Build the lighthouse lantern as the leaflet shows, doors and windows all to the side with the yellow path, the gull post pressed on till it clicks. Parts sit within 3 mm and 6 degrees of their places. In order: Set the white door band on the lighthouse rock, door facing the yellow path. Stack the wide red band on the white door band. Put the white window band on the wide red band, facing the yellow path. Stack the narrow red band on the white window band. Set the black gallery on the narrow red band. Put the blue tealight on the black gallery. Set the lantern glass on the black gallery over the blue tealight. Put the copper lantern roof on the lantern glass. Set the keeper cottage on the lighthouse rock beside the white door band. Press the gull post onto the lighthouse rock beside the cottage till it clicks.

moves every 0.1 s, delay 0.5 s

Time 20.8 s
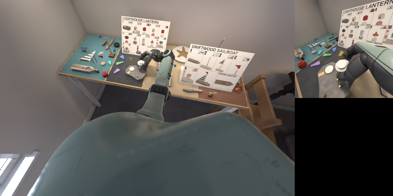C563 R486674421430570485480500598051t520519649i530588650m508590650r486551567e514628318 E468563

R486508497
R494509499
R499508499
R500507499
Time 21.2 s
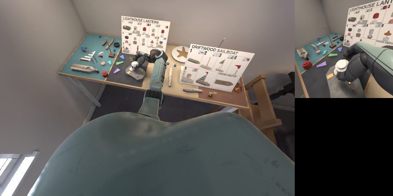C563 R473675418430570485479500598051t520519649i530588650m508590650r486551567e508633314 E468563

R500507500
R500507500
hold
hold
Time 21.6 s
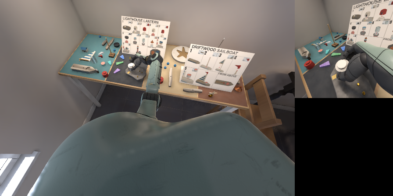C563 R467679417430570485479500598051t520519649i530588650m508590650r486551567e504636312 E468563

hold
hold
Rt500508499i500496499m500496499
Rt500501500i500499500m500499500
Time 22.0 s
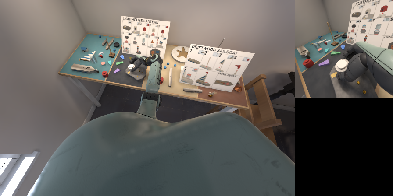C563 R467682417430570485479500598051t520519649i530588650m508590650r486551567e505636312 E468563

Rt500499500i500501500m500501500
hold
Rt500499500i500501500m500501500
Ri500502500m500501500
Rt500496500i500506500m500506500r500500501
Rt500496500i500507500r500498506
R500500500t500498500r500497508
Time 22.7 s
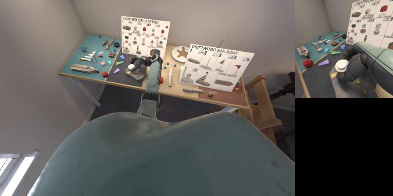C563 R467682417430570485479500598054t520517649i531589650m508591650r486551567e505636312 E468563

Rt500501500r500497508
R504497501t500499500i500503500m500502500r500499506
R510491502t500498500i500504500m500503500r500500504
R519484504
R527478505t500497500i500503500m500503500r500500502
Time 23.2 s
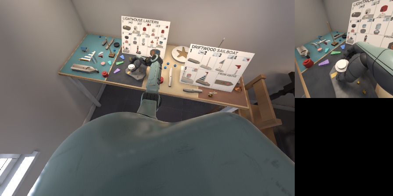C563 R467682417430570485479500598064t520513649i531596650m508597650r487550571e505636312 E468563

R530476503i500502500
R529479499t500497500i500503500m500503500
R524485497t500497500m500503500
R515491497501499500500i500503500
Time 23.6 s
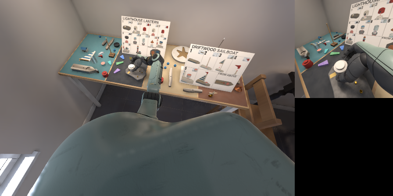C563 R472678418430570485480500598069t520512649i531600650m509600650r487548579e507635313 E468563

R508496497
R504498498i500501500
R503499499t500499500m500501500
hold
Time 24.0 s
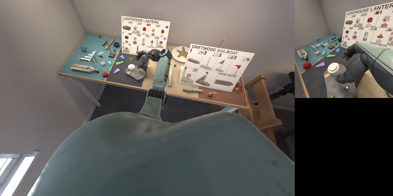C563 R483670418430570485480500598074t520510649i531603650m509603650r487548580e511632314 E468563

hold
hold
R498500497499505500500t500499500
R497500493499510500500t500503500i500498500m499498500r500500499
